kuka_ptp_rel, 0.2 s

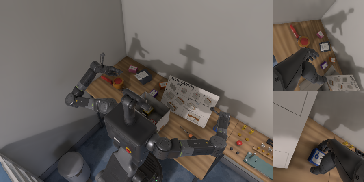R joints 78 46 -95 61 77 -54 31, 587 -382 843, -26 4 -97, 95 -17 -26, 73, tips 15 3 125, 21 91 126, 4 91 125, -12 91 122, -28 91 108. L joints -42 61 75 125 93 -79 111, 337 431 1134, 59 -73 -36, -37 -64 68, 76, tips 15 -1 124, 21 -92 125, 4 -92 125, -12 -93 122, -27 -94 107. Torso joints 324. Base. Camera -384 -428 2273, 45 43 -78, 66 -75 -3

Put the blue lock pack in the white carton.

R: PTP_REL {A1 -0.93, A2 -0.47, A3 0.16, A4 -0.80, A5 -0.20, A6 0.79, A7 -0.13}
R: GRIP(69.1)
R: SET_middle({middle_x 0.0, middle_y -2.1, middle_z 0.0})
L: GRIP(75.6)
